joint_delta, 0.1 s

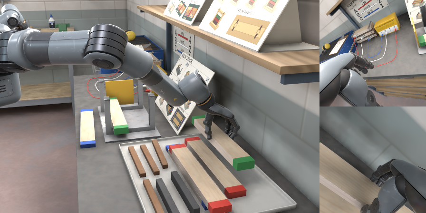R joints 68 91 -102 89 55 -31 76, 599 -568 112, 1 -1 -100, 85 -52 2, 52, tips 17 13 124, 27 81 125, 6 81 124, -16 81 121. L joints -5 64 21 131 61 -85 27, 480 397 277, 0 0 -100, -100 0 0, 96, tips 17 13 122, 29 -106 123, 6 -107 125, -18 -107 121. Torso joints 716. Camera -331 -1139 625, 69 63 -36, 67 -74 0

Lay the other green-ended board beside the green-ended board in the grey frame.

R513590517643461443537485t504541488i498475495m500486497r500494499 L499499501500500501499500
